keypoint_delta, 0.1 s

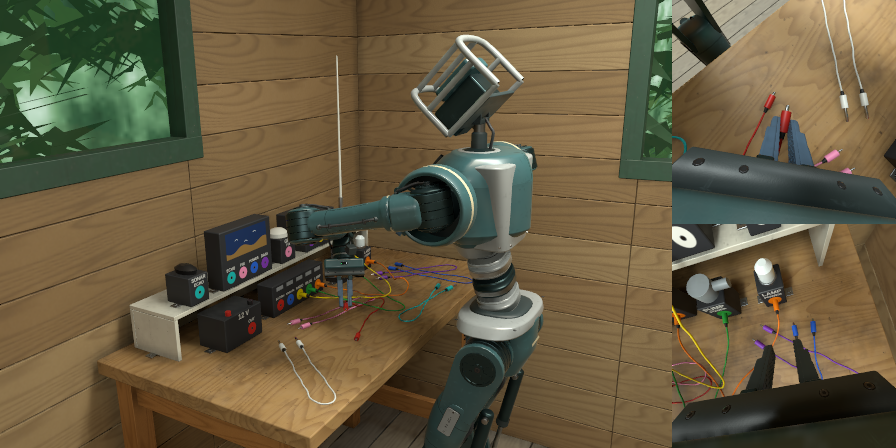R 213 578 2035, -42 86 27, 54 0 84, 27. L 7 649 1573, 1 87 -49, -100 0 -1, 12. Base. Camera 1559, -1 26 97, 100 3 0

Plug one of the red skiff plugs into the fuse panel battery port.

R500500500 L492458507548499499521499509 B500500500
